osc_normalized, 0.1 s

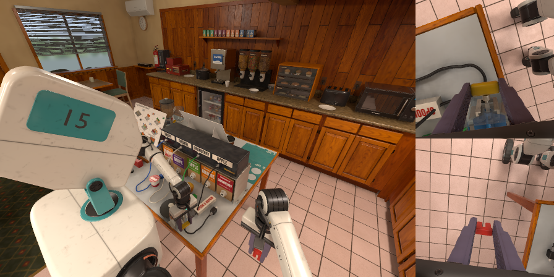R 345 -356 277, 0 0 -100, 1 100 0, 29. L 350 7 65, 1 1 -100, -99 16 0, 49. Base. Camera 10 -413 900, 66 54 -52, 63 -77 1

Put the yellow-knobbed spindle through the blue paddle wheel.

[0.000, 0.000, 0.000, 0.000, 0.000, 0.000, 1.00, 0.005, 0.024, -0.004, 0.030, -0.006, 0.000, 0.39, 0.000, 0.000, 0.000]
